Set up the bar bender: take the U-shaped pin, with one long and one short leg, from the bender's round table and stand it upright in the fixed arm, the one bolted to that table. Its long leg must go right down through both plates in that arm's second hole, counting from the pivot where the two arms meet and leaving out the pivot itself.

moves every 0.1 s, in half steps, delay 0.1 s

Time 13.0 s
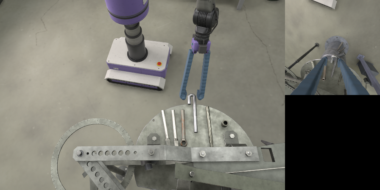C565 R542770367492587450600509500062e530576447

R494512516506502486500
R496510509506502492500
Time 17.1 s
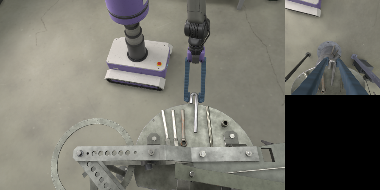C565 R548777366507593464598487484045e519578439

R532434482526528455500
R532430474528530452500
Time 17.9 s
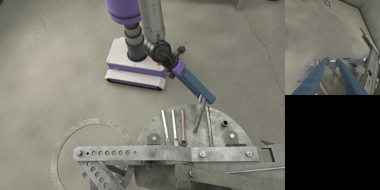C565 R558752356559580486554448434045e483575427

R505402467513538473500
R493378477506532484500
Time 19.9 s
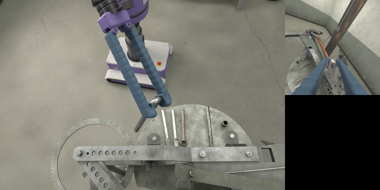C565 R496658307538557427431465437044e456530469

R396452443500536485500
R394456443502538485500
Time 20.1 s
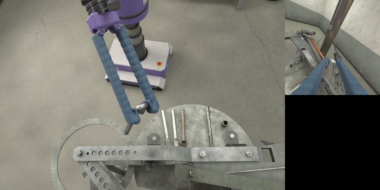C565 R485653300532555423422470445044e454530469

R394460445502538485500
R393464448499538484500
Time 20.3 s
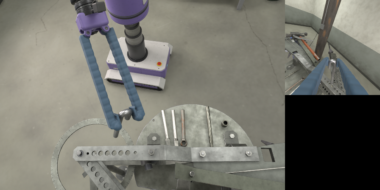C565 R473649294525555420413476456044e452530468

R394470452499536484500
R402476458499534484500
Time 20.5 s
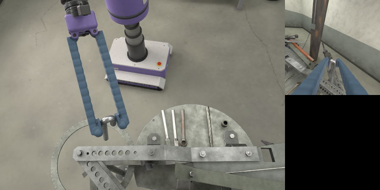C565 R461645288517554417407482469044e450531467

R417480464500530485500
R429484471500526487500
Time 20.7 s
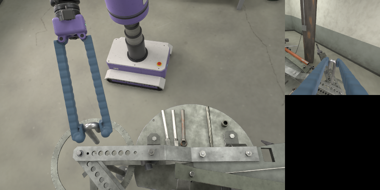C565 R450644284511553416403489481044e448532466

R443486477499522490500
R455490482500518492500
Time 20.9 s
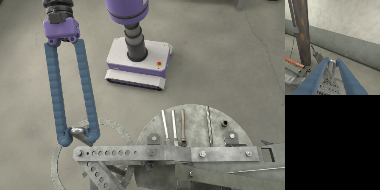C565 R442643281505553416401494490044e447534464

R468490491500512494500
R479492494499508496500
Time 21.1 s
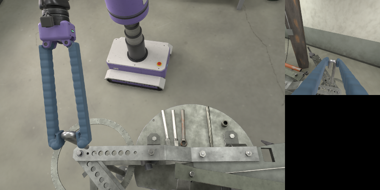C565 R437642278501553415400498497044e447535463

R489492497499504498500
hold
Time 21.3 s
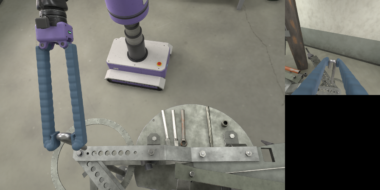C565 R435642277500553415400500500044e446535462

hold
hold
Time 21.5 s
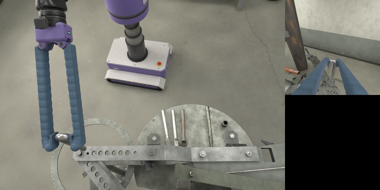C565 R434642277500553415400500501044e446535462

hold
R501500504502500499500
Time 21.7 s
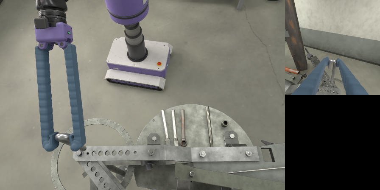C565 R434642277500552415400500501044e446535462

R502500506
hold
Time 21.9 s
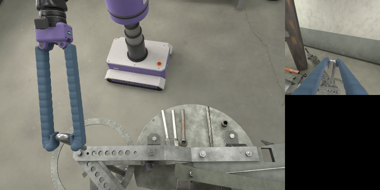C565 R434642277500553415400500501044e446535462

hold
hold
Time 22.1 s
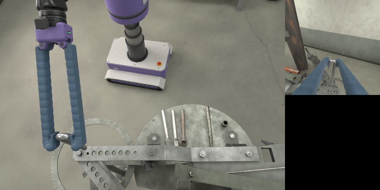C565 R435642277500553415400500501044e446535462

hold
R504510505
R504520507
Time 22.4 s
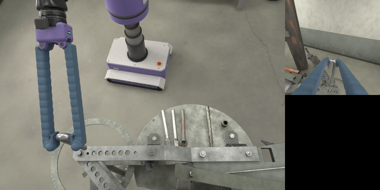C565 R435642277500553415400500501044e446535462

R506524505
R507532510
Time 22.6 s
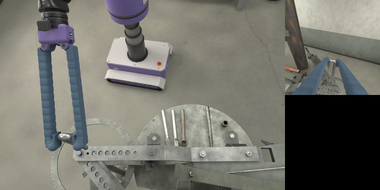C565 R435644277500553415400500501044e446536461

R510536512498500501500
R510542512
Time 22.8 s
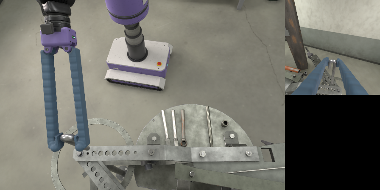C565 R435648278500553415400501501044e446536460

R510544512
R514554513
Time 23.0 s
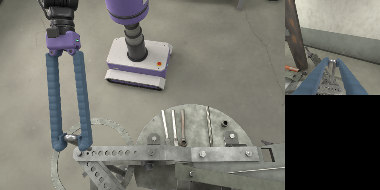C565 R436653279500552414400500501044e447537459

R517570516502500499500
R514568513
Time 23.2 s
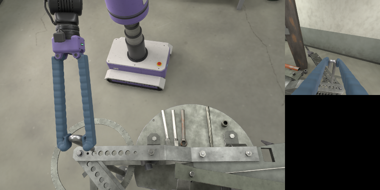C565 R437659280499552415400500501044e447539457

R510558512500500500500
R507538510
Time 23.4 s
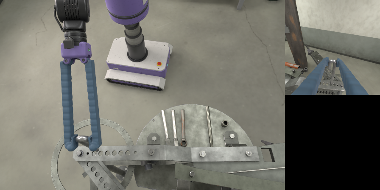C565 R439667281499551414400500501044e447542453

R506520507
R503508503
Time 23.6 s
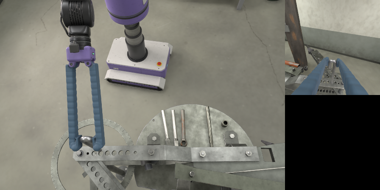C565 R439672282499550413400500501044e447544451

hold
hold
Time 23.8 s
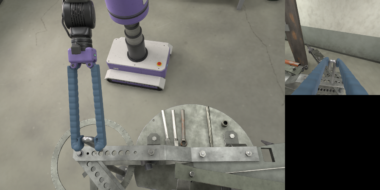C565 R440674282499551414400500501044e448544450

hold
hold
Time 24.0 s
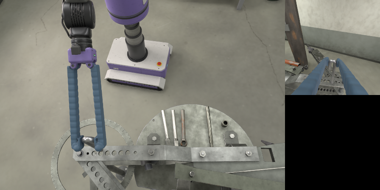C565 R440674282499551414400500501044e448544450

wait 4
R498492501
hold
hold
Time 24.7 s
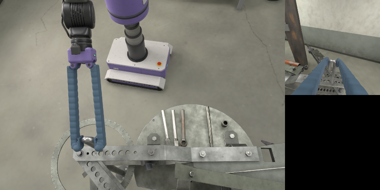C565 R440674282499551414400500501044e448544450

hold
R500496500
R498498494498500501500
